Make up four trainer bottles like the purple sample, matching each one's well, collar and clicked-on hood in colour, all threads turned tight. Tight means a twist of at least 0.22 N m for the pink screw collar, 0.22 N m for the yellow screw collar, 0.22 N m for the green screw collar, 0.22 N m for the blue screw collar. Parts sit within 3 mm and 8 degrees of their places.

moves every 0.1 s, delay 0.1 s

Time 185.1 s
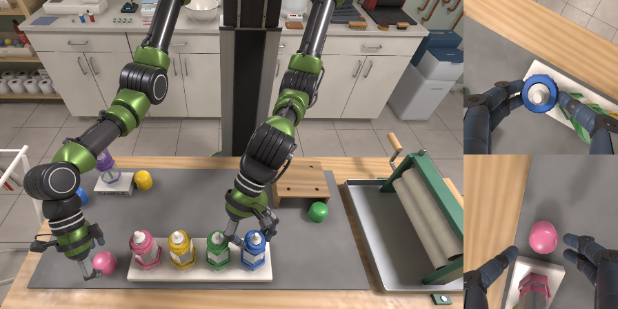C549 R419661302500600500463500593059t500462645i512538646m488538646e439603401 L513644308520594472410507458040t500529644i512471646m488471646e549611411

Lt500489498i500510498m500510498
Lt500499500i500501500m500501500
Lt500501500i500498500m500499500
Lt500502500i500497500m500497500
Lt500503500i500496500m500496500
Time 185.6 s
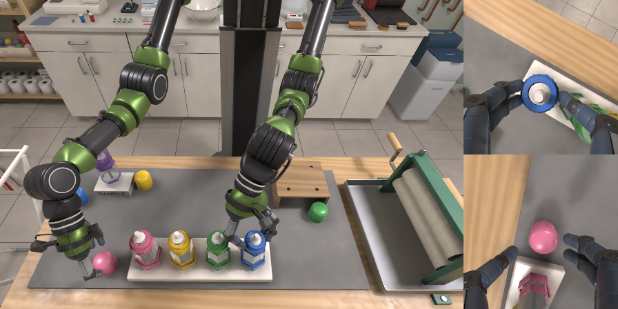C549 R419661302500600500463500593059t500462645i512538646m488538646e439603401 L513644308520594472410507458044t500531645i512470646m488469647e549611411

Lt500508500i500492500m500492500
Lt500508500i500492500
hold
Lt500503501i500497500
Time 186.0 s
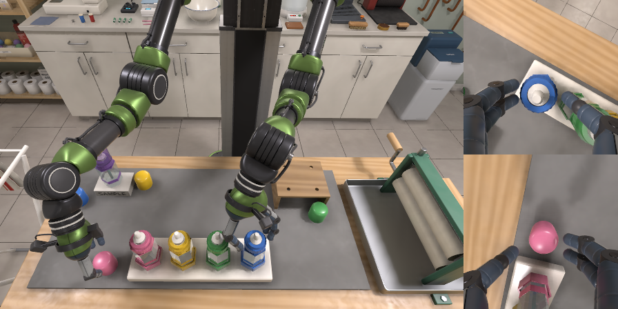C549 R419661302500600500463500593059t500462645i512538646m488538646e439603401 L513644308520594472410507458060t500539645i512462646m488462647e549611411

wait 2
Lt500501500
L501498502
hold
L501498501501497501500
L502499500504491503500
